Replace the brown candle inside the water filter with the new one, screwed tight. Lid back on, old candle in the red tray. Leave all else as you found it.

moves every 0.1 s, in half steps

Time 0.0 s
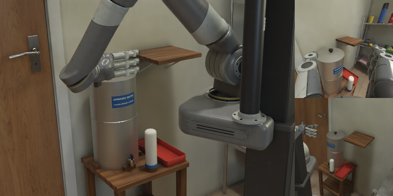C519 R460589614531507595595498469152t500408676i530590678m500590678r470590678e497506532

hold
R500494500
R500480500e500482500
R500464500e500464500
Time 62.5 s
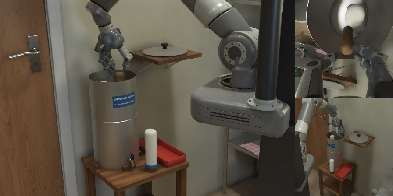C519 R463610678525594524419506559048t500473675i530533678m500544678r470568679e505503595

R500502500
Rm500501500r500496500
Rr500496500
Rr500496500
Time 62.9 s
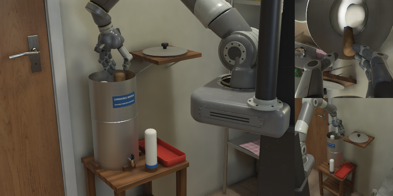C519 R463611678525594524419506559049t500472676i530533678m500545678r470564678e505503595

Rr500496500
Rr500496500
Rr500496500
Rr500496500
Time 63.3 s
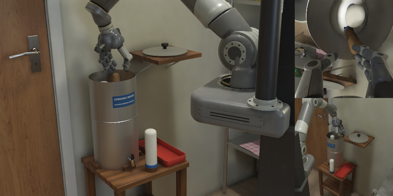C519 R463611678525594524419506559050t500472676i530533678m500545678r470559678e505503595

Rr500495500
hold
Rr500495500
Rr500495500
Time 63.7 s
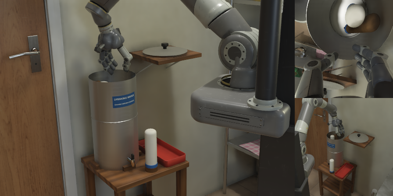C519 R463611678525594524419506559050t500472676i530533678m500545678r470554678e505503595

Rr500495500
Rr500495500
Rr500495500
Rr500495500
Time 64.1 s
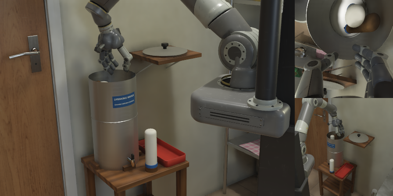C519 R463611678525594524419506559050t500472676i530533678m500545678r470549678e505503595

Rr500495500
Rr500495500
Rr500495500
Rr500495500
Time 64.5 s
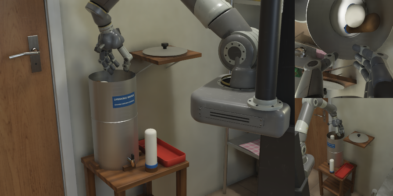C519 R463611678525594524419506559050t500472676i530533678m500545678r470544678e505503595

Rr500495500
Rr500495500
Rr500495500
Rr500495500
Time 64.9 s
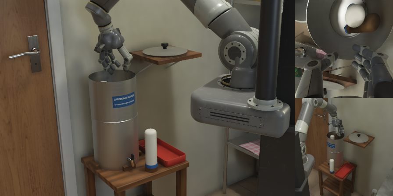C519 R463611678525594524419506559050t500472676i530533678m500545678r470538678e505503595

Rr500494500
Rr500494500
Rr500494500
Rr500494500
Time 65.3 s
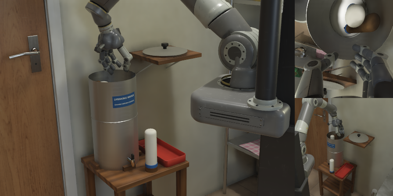C519 R463611678525594524419506559050t500472676i530533678m500545678r470531678e505503595

Rr500494500
Rr500494500
Rr500494500
Rr500494500
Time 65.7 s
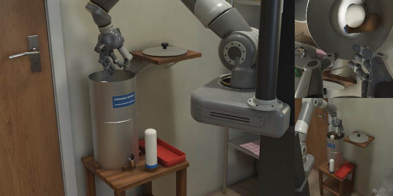C519 R463611678525594524419506559050t500472676i530533678m500545678r470524678e505503595

Rr500494500
Rr500494500
Rr500494500
Rr500494500
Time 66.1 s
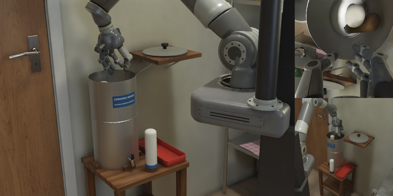C519 R463611678525594524419506559050t500472676i530533678m500545678r470518678e505503595

Rr500494500
Rr500494500
Rr500494499
Rr500494499
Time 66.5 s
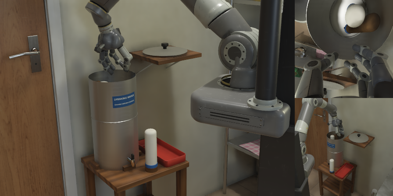C519 R463611678525594524419506559050t500472676i530533678m500545678r470511678e505503595

Rt500510497i500496499m500495499r500496498
Rt500504500i500497500m500497500r500497500
Rt500505500i500496500m500495500
Rt500503501i500497501m500496501
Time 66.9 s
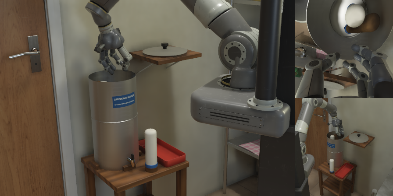C519 R463611678525594524419506559041t500477675i530530678m500542678r470507678e505503595

Rt500504500i500496500m500496500
Rt500505500i500496500m500495500
Rt500505500i500495500m500495500
Rt500504500i500496500m500495500
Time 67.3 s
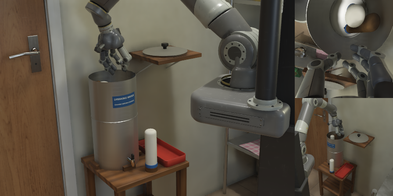C519 R463611678525594524419506559032t500481676i530525678m500536678r470506678e505503595

Rt500504500i500496500m500495500
Rt500504500i500496500m500495500
Rt500504500i500496500m500495500
Rt500504500i500496500m500495500
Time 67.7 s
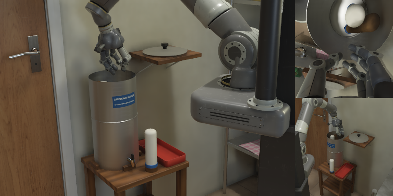C519 R463611678525594524419506559021t500486676i530521678m500530678r470506678e505503595

Rt500504500i500496500m500495500
Rt500504500i500496500m500495500
Ri500496500m500495500
Ri500496500m500495500
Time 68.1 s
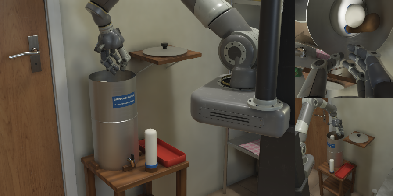C519 R463611678525594524419506559012t500490676i530516678m500525678r470506678e505503595

Ri500496500m500495500
Rt500501500i500496500m500495500
Rt500488499i500507499m500509500r500506499
Rt500488500i500506499m500509500
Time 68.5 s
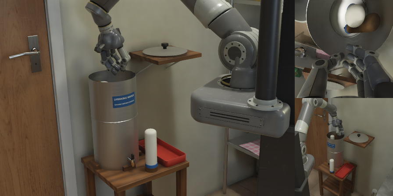C519 R463611678525594524419506559008t500489675i530513678m500521678r470507678e505503595

Rt500485501i500507499r500506499
Rt500482503i500509501m500510501r500507500
Rt500481502i500510501m500510500r500508500
Rt500482501i500510501m500510500r500509501
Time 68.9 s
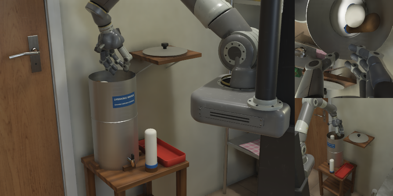C519 R463611678525594524419506559040t500470677i530524678m500534678r470515677e505503595

Rt500483500i500510501r500510501
Rt500483499i500510500r500509501
Rt500483499i500510500m500502500
Rt500487499i500508500
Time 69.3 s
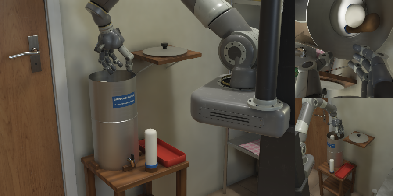C519 R463611678525594524419506559065t500452677i530535678m500540678r470526678e505503595

Rt500492499r500501500
Rt500496499
hold
R500498500
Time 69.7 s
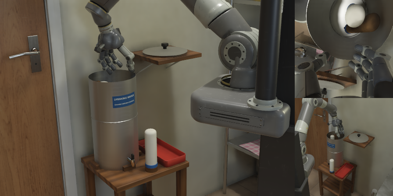C519 R463611678525594524419506559073t500444676i530540678m500540678r470527678e505503595

R498488496500502500500
R495476493499506502500
R492476491497520503500
R490484490496536507500
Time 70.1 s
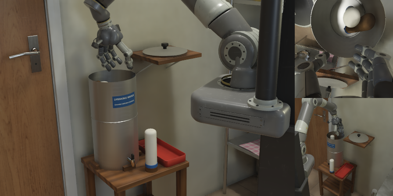C519 R462606676526595520426505568074t500444676i530540678m500541678r470527678e506503595

R488492490495550509500
R489496491494560511500
R489498494493564512500
R491498492491564514500
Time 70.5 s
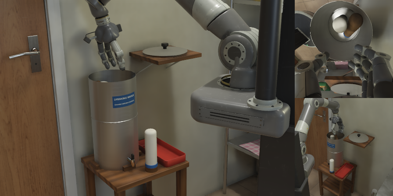C519 R459606674524597506458504591074t500443676i530540678m500541678r470527678e503507598

R491496492491564514500
R490496490493564512500
R490498490493564512500
R490500490494564513500
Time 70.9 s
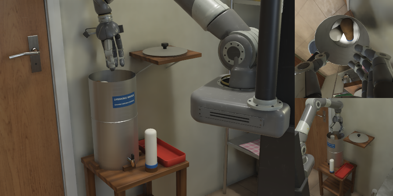C519 R457605671512599490513508599074t500444676i530540678m500541678r470527678e504509601

R492504491496566512500
R492506488496564512500
R490508487496564512500
R493510486497566510500
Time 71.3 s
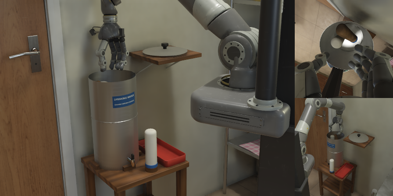C519 R454606669499599485553514584074t500444676i530540678m500541678r470527678e506507601

R491512485498564512500
R490512487498564512500
R493512486497564510500
R493510486497564510500
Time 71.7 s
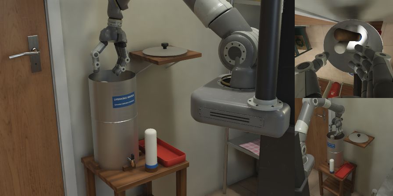C519 R452609666484598487586521547074t500444676i530540678m500541678r470527678e507502596

R493512486498562509500
R490514487498556509500
R493524489499542507500
R497532495501528506500
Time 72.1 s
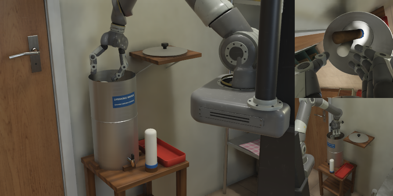C519 R450614663473596495596528506074t500444676i530540678m500541678r470527678e507499590

R498530496500514503500
R501524498
R500512500
hold
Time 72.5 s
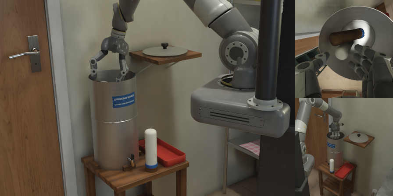C519 R450618663472596496596528502074t500443676i530540678m500541678r470527678e506500590

hold
hold
R499510502499496502500
R497522503496494502500
R498530506496494502500
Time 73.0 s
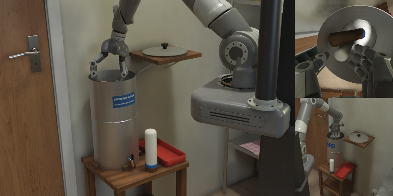C519 R449622664471596493596529505074t500443676i530540678m500541678r470527678e506501592

R497532503499494502500
R499532502
R500532500
R500530500500500500500
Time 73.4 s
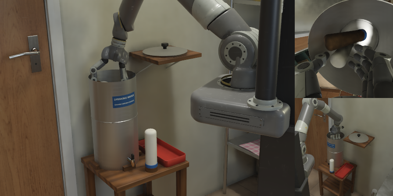C519 R449629664471595493595529507074t500444676i530540678m500541678r470527678e504505596

R500528500
R500524500
R500520500
R500516500
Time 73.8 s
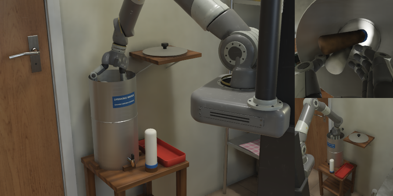C519 R449634664471595492595529507074t500444676i530540678m500541678r470527678e503508598

R500512500
R500506500
hold
hold
R502500501503500500500
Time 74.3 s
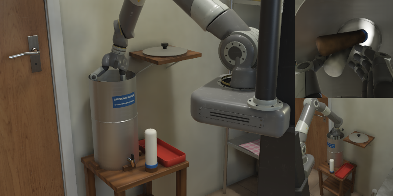C519 R449635664471595493595530507074t500443676i530540678m500541678r470527678e502509598

R502500504507498501500
R502498504511498499500
R502498504514498499500
R501498506517500498500
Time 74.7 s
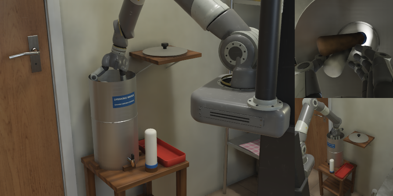C519 R449635665471596498595529510074t500443676i530540678m500541678r470527678e502507596

R501498506518500500500
R499496507520498498500
R500496510520500498500t500499500
R500496510520500498500
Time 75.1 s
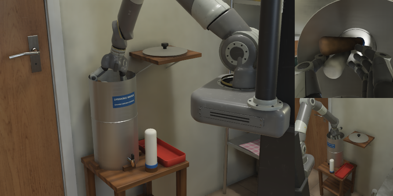C519 R449634667472595511595526515074t500443676i530540678m500541678r470527678e501504591

R500494510520500498500
R500492510521504496500
R498494512520506498500
R501496511520508498500
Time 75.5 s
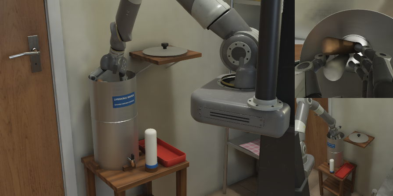C519 R449633669474593528596522517074t500443676i530540678m500541678r470527678e500502585

R502494517517508498500
R502492517514508499500
R500494516510506498500
R502498510507504498500t500501500
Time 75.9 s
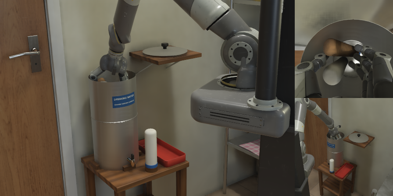C519 R450632673477589538597519514074t500443676i530540678m500541678r470527678e497503580

R501498508506504499500
R501498506
hold
Rt500501501
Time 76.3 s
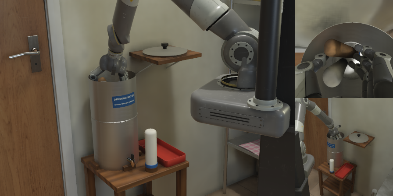C519 R450631674478588541597518513074t500443676i530540678m500541678r470527678e496504579

hold
Rt500513500
Rt500521500
Rt500520499
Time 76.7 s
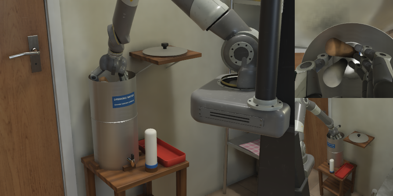C519 R450631674478588541597518513063t500454677i530540678m500541678r470527678e496504579

Rt500515499
Rt500511499
Rt500510499
Rt500511498
